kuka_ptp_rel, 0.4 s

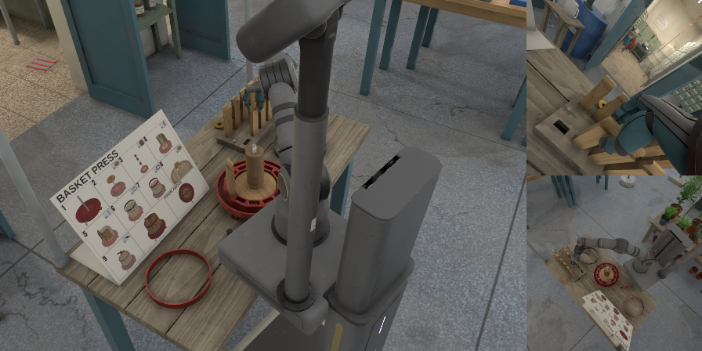R joints 28 53 -24 72 66 53 -93, 525 -309 141, -1 0 -100, 98 21 0, 26, tips 13 20 104, 17 59 106, 3 59 106. Torso joints 589. Base. Camera -400 620 1108, 49 -52 -70, -73 -69 0

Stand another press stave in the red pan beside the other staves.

PTP_REL {A1 0.82, A2 1.91, A3 1.28, A4 -0.32, A5 0.90, A6 -1.37, A7 -1.66}
GRIP(26.4)
